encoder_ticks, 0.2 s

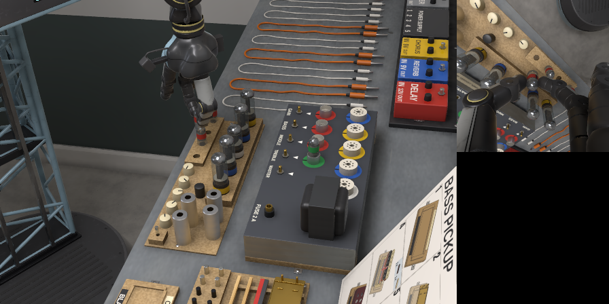R joints -4 39 22 119 -31 28 -113, 578 215 114, 0 0 -100, -95 30 0, 16, tips 0 -21 175, 30 103 173, 0 18 177, -30 107 170. Torso joints 667. Camera 1507 -495 867, -62 52 -59, 68 73 -7
2003,2486,2304,3405,1697,2361,763,16,0,-21,175,30,103,173,0,18,177,-30,107,170,667

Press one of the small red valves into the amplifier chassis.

2010,2494,2334,3332,1727,2437,748,1,0,-15,173,30,109,169,0,8,174,-30,99,175,666
